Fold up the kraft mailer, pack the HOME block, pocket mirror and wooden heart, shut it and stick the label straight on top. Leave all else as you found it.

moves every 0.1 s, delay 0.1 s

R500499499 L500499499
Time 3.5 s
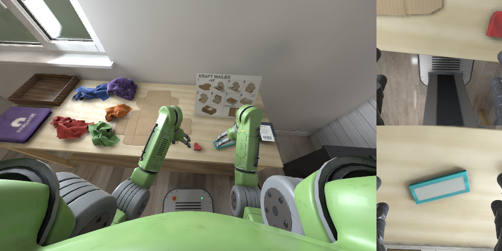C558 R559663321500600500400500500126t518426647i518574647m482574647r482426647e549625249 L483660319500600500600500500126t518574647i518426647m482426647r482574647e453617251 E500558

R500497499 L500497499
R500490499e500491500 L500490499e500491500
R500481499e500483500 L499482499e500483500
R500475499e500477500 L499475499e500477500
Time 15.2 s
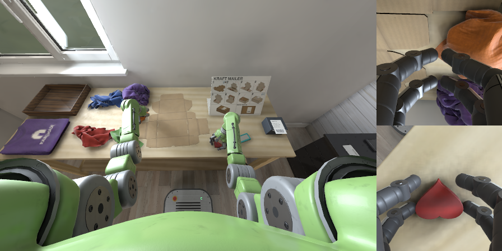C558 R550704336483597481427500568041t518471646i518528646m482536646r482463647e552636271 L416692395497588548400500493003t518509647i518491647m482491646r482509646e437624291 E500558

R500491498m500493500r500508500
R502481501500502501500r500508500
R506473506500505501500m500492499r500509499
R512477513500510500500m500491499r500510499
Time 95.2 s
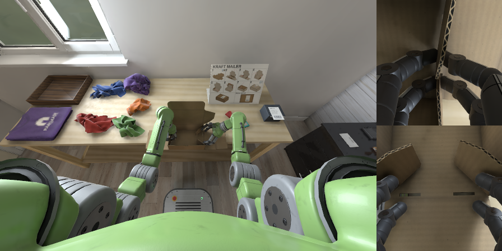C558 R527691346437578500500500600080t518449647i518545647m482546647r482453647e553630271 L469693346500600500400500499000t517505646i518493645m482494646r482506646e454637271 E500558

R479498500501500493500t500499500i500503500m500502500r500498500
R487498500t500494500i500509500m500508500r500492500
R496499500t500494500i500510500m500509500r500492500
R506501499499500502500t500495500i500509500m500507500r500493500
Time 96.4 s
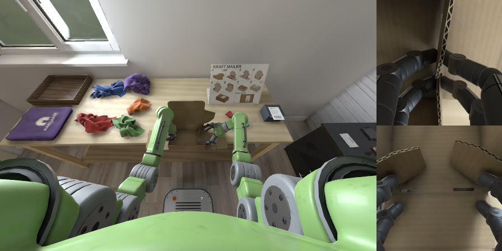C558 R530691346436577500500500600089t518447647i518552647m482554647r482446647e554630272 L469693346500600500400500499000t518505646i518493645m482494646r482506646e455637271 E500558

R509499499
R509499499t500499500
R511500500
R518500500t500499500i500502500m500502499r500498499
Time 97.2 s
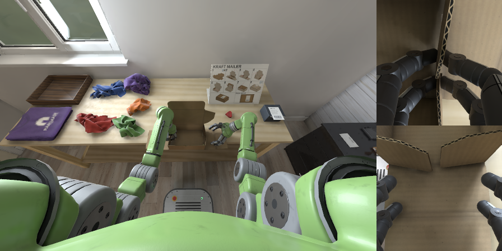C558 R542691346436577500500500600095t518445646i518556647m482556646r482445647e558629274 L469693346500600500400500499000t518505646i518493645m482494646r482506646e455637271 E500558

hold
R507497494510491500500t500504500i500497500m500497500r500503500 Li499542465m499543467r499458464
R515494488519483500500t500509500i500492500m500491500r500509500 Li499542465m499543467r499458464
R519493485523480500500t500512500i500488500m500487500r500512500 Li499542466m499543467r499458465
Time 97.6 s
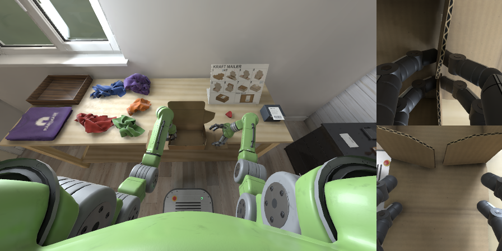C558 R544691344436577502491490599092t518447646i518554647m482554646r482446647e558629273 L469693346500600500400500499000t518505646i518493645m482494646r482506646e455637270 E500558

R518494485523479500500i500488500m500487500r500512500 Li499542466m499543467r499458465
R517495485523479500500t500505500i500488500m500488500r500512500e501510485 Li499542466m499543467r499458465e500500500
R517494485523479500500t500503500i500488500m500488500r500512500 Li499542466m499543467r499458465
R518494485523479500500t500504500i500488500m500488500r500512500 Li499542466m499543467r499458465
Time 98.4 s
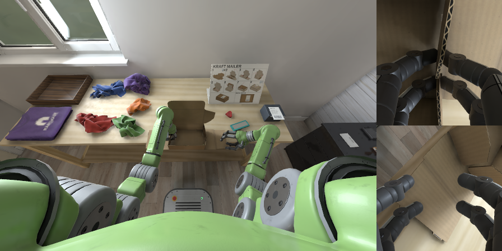C558 R560685332431571514442435549046t518467646i518529647m482528646r482471647e559634261 L469692346500600500400500499000t518505646i518493645m482494646r482506646e455636271 E500558

R519496487522480500500t500511497i500477493m500477493r500523493 Li499542465m499543467r499458464
R522509491516489502500t500503500i500499500m500499500r500501500 Li499542465m499543467r499458464
R525524495508499505500t500511498i500490497m500490497r500510497 Li499542465m499543467r499458464
R527532498504505506500t500498501i500511503m500511503r500489503 Li499542465m499543467r499458464
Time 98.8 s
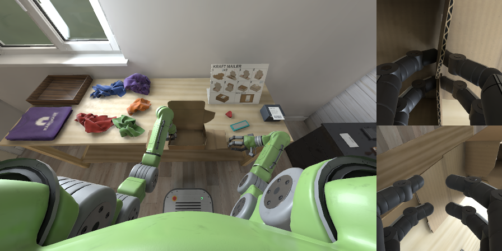C558 R569687328426565518437424516026t518476645i518518644m482517644r482483644e563635260 L469692346500600500400500499000t518505646i518493645m482494646r482506646e455636271 E500558

R527534500502506506500t500498501m500508502 Li499542465m499543467r499458464
R516531501501505505500 Li499542465m499543467r499458464
R504526501501503503500t500498501 Li499542465m499543467r499458464
R498525501500501501500 Li499542465m499543467r499458464
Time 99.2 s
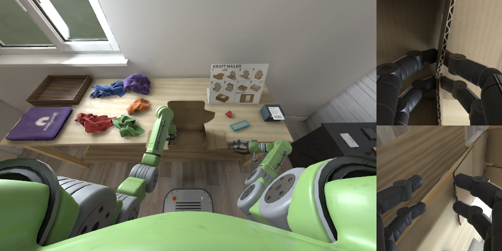C558 R577700328422557525446418517035t518475646i518525646m482525646r482475646e571637265 L469692346500600500400500499000t518505646i518493645m482494646r482506646e454636271 E500558

R497524501500500501500 Li499542465m499543467r499458464
R497524502501500502500 Li499542465m499543467r499458464
R497523502501501502500 Li499542465m499543467r499458464
R491516501 Li499542465m499543467r499458464
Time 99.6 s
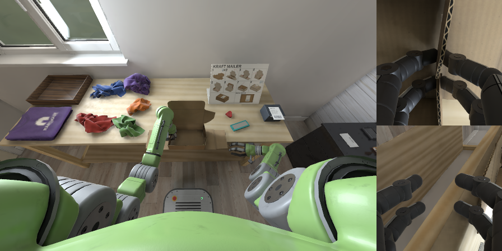C558 R576711329419553526449415516036t518474647i518526646m482526646r482474646e577636269 L469692346500600500400500499000t518505646i518493645m482494646r482506646e455636271 E500558

R483510501 Li499542465m499543467r499458464
R477505501 Li499542465m499543467r499458464
R476501501 Li499542465m499543467r499458464
R483491500 Li499542465m499543467r499458464
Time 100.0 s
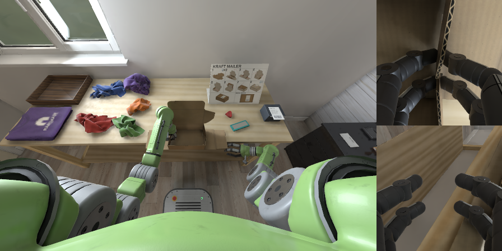C558 R569715330419553526449415516036t518474647i518526646m482526646r482474646e575637270 L469692346500600500400500500000t518505646i518493645m482494646r482506646e454636271 E500558

R491480500 Li499542465m499543467r499458464
R496474500500499499500 Li499542465m499543467r499458464
R497472500499498497500 Li499542465m498543467r499458464
R497472500499498496500 Li499542465m498543467r499458464
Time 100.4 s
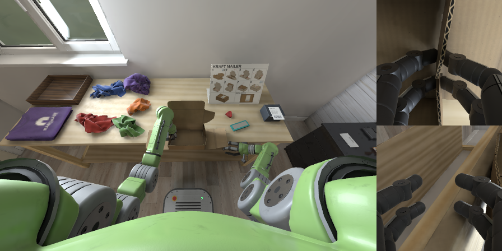C558 R565707330420555525447417516036t518474647i518526646m482526646r482474646e568640264 L469692346500600500400500500000t518505646i518493645m482494646r482506646e454636271 E500558

R497473500499497496500t500498500i500502500m500503500r500498500 Li499542465m498543467r499458464
R496473503498496495500i500503500 Li499542466m498542468r499458465
R495473508498494493500t500498500i500504500m500504500r500497500 Li499542466m498542468r499458465
R493475510498493492500t500497500i500506500m500506500r500496500 Li499542466m498542468r499458465
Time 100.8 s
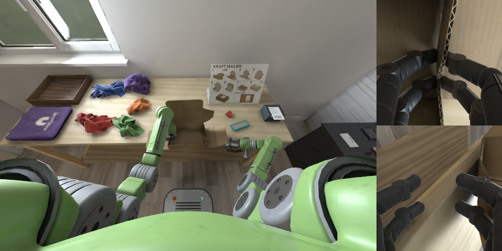C558 R564695331424562520440422516039t518472647i518527646m482528646r482473646e563639261 L469692346500600500400500499000t518505646i518493645m482494646r482506646e455636271 E500558

R492476511498493493500t500497500i500506500m500506500 Li499542465m498543467r499458464
R490476511499492493500i500506500m500503500 Li499542466m498542468r499458464
R489477512499492493500t500497500i500507500m500502500r500497500 Li499542466m498542468r499457464
R487480513499492494500t500496500i500509500m500502500r500496500 Li499542467m498542468r499457464
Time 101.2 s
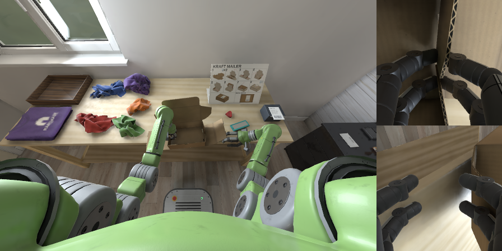C558 R561685335430571511430430510045t518469647i518530646m482533646r482469647e562635264 L469692346500600500400500499000t518505646i518493645m482495646r482507646e455636271 E500558

R485482515499493496500i500509501 Li499541467m498542468r499457464
R483484515499494497500i500508501 Li499541467m498542468r499457463
R481486514500495498500 Li499541467m498542468r499457463
R478489511500496500500i500503500m500503500 Li499541468m498541469r499456463
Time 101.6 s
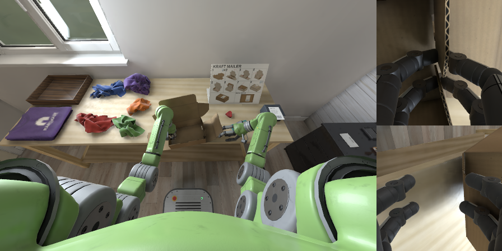C558 R555678341434575503425434504056t518466647i518538647m482533646r482466646e562632270 L469692346500600500400500499000t519505646i518494645m482495646r482507646e455636271 E500558

R476493508500497502500i500501500e496502507 Li499541468m499542469r499457463e500500498
R474496505500498504500i500501500m500501500 Li499541468m499542468r499457463
R473498503500498506500i500500499 Lt500470480i499541468m499542468r499457463
R473499501500499507500i500499500 Li499541468m499542469r499457463
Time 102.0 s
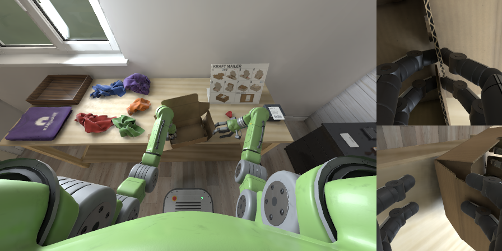C558 R545676344431573500427431500056t518466647i518538647m482534646r482466646e560632272 L469692346500600500400500499000t520505646i518493645m482495646r482507646e455635271 E500558

R476501500500500507500i500499500m500501501 Li499541468m499542469r499457463
R485501499 Li499541467m499542468r499457463
R494500499i500499500 Li499541467m499542468r499457463
Rm500503501 Li499541468m499542469r499457463
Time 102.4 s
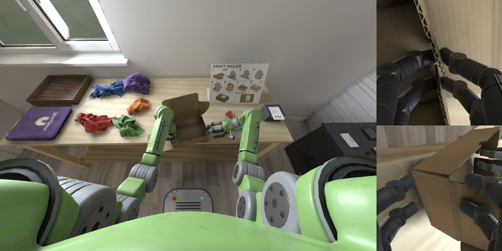C558 R537676345426568500432426500055t518466647i518536647m482532646r482466646e558633272 L469692346500600500400500499000t520505646i518493645m482495646r482507646e455635271 E500558

Ri500499500
R500500498i500499500m500504501
R500500492i500498500
R500499486m500505500
R499499482
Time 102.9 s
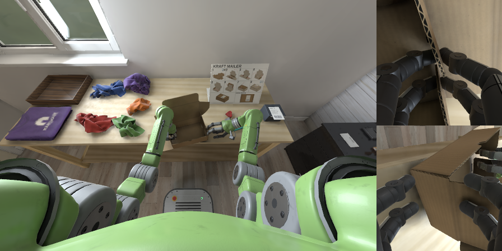C558 R537676343426567500433426500054t518466647i518535647m482533647r482466646e558633270 L469692346500600500400500499000t520505646i518493645m482495646r482507646e455635270 E500558

R499500481m500505500
R498501481
R498501481m500505501
R497500482
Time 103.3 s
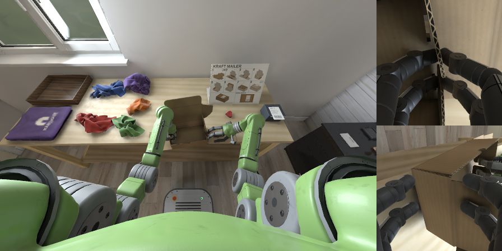C558 R537676336426568500432426500053t518466647i518534647m482534646r482466646e556634264 L469692346500600500400500500000t519505646i518493645m482495646r482507646e455635271 E500558

R499500483m500505501
R509501488500501498500
R521502494500504495500t500501500m500502500
R527502498500506494500t500504499i500494499m500493499r500506499
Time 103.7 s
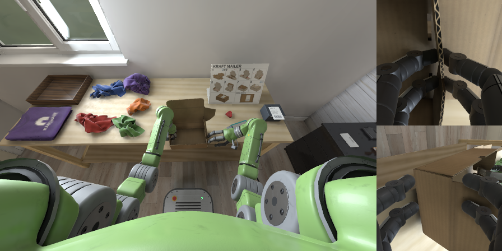C558 R538676330427568501432427501053t518466647i518534647m482536647r482466646e554634258 L469692346500600500400500500000t519505646i518493645m482495646r482507646e455635271 E500558

R528504499499506495500t500509498i500487497m500485497r500513497
R527507501499507496500t500517496i500476494m500475494r500524494
R525509503500507497500t500520494i500473491m500472491r500527491
R523512505500507499500t500494502i500509503m500508503r500491503
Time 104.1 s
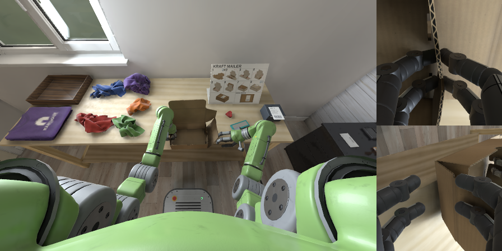C558 R550678330432573507427432508031t518475645i518522644m482523644r482478644e556634258 L469692346500600500400500500000t519505646i518493645m482495646r482507646e455635271 E500558

R521515509500506501500m500518505
R517514514501505501500
R512510519501503501500i500510501
R505504523i500503500
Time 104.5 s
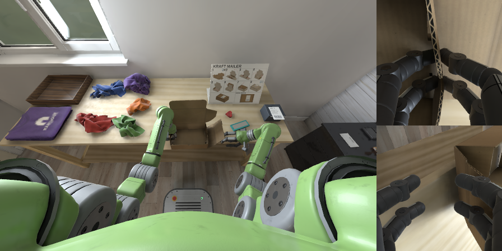C558 R559684334432572513429431514042t518470647i518528647m482528646r482472646e560636261 L469692346500600500400500500000t519505646i518493645m482494646r482506646e455635271 E500558

R499499524500499499500
R497497515
R498498505
hold
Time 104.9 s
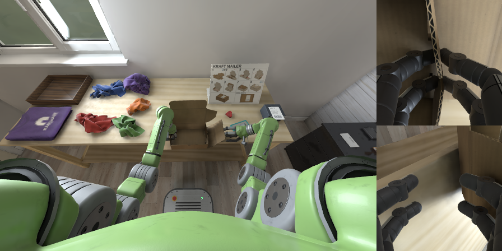C558 R561685343432572513429431513046t518469647i518531647m482531646r482469647e563634269 L469692346500600500400500500000t519505646i518493645m482494646r482506646e455635270 E500558

hold
R500500501500499500500 L502503498
R501500504500497500500 L504503498500499499500
R502501506500496500500 L505503498500498499500
